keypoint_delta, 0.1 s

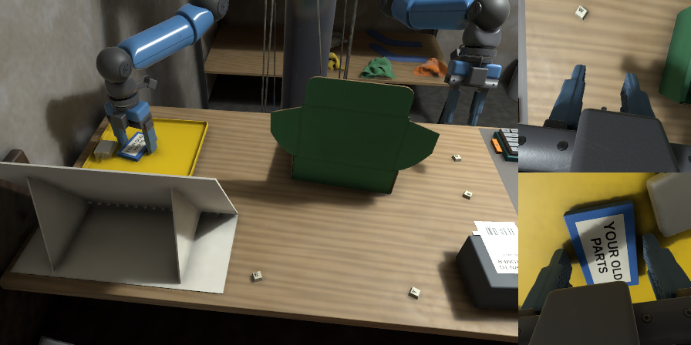R -316 662 784, 0 100 0, -94 0 35, 78. L 449 542 723, -9 90 -42, -98 0 22, 40. Base. Camera 683, 0 70 71, 100 0 0

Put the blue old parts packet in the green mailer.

R500503500500501500500501500 L500500500 B500500500
